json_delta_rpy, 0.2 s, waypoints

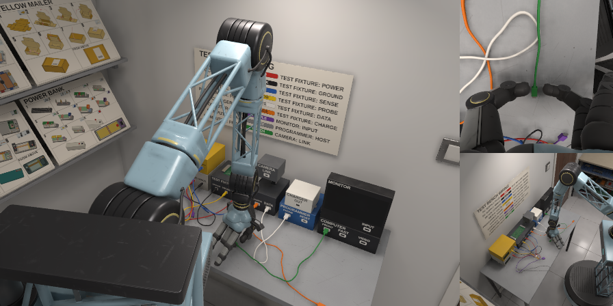R 534 -141 19, -4 3 -100, -77 63 5, 22, tips 0 -24 158, 30 124 158, 0 22 160, -30 125 157. Base. Camera -403 -237 975, 85 12 -52, 15 -99 2

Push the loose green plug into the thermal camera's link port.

{"arm": {"position": {"x": 0.0, "y": 0.9, "z": -15.1}, "rotation": {"roll": -0.3, "pitch": -0.2, "yaw": 0.1}, "thumb": {"thumb_x": 0.0, "thumb_y": 0.1, "thumb_z": 0.4}, "index": {"index_x": 0.0, "index_y": 1.4, "index_z": -0.7}, "middle": {"middle_x": 0.0, "middle_y": 0.3, "middle_z": -0.2}, "ring": {"ring_x": 0.0, "ring_y": -0.2, "ring_z": 0.2}}, "base": {"forward": 0.1, "left": 0.0, "turn_left": 0.0}}
